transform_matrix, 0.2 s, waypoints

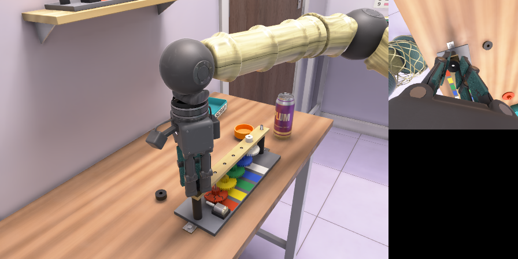R 637 159 110, 0 0 -100, 91 -41 0, 22. Camera 294 456 488, 65 -57 -50, -69 -72 -6
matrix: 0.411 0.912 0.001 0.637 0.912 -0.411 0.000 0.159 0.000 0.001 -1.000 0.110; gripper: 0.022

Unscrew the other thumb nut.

matrix: 0.403 0.915 0.001 0.637 0.915 -0.403 0.000 0.158 0.000 0.001 -1.000 0.110; gripper: 0.035
